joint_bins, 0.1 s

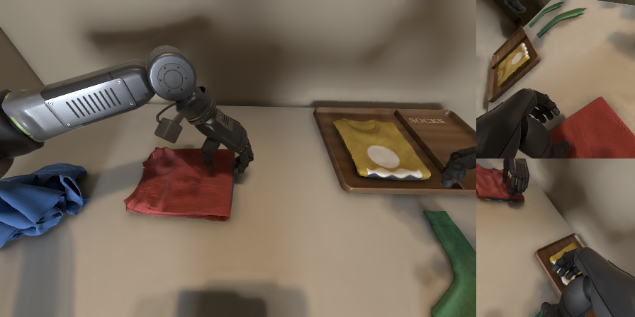R joints 124 103 -79 129 105 -78 3, 359 -347 943, 0 0 -100, 90 44 0, 55, tips 15 12 124, 21 82 125, 4 82 125, -12 82 122, -28 84 109. L joints 106 31 -84 98 105 -72 -25, 486 49 851, 1 14 -99, 3 99 14, 45, tips 15 -17 124, 21 -77 125, 4 -77 125, -13 -78 122, -28 -79 110. Torso joints 139. Base. Head 0 36. Camera 199 26 1211, 65 -2 -76, 0 -100 2

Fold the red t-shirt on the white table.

128 128 128 127 128 128 127 146 128 128 128 128 128 128 128 128 128 128 128 128 128 128 128 128 128 128 128 128 128 128 121 128 128 128 128 128 128 128 128 128 128 128 128 128 128 128 128 128 128 128 128 128
